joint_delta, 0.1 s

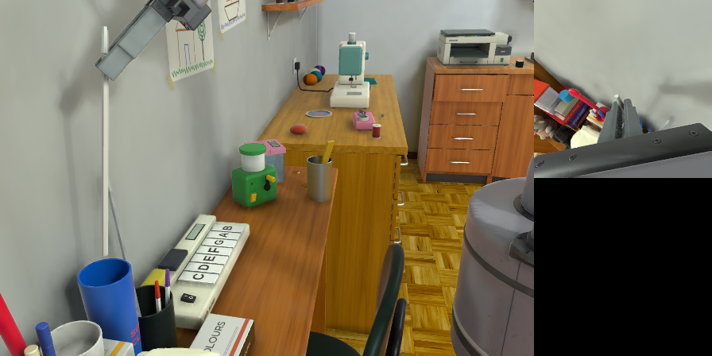R joints -58 22 82 24 42 121, 298 598 489, 6 74 -67, 100 -8 0, 7. Torso joints 208. Camera -295 720 571, 81 -45 -38, -50 -86 -3

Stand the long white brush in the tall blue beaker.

R499508532544461470493
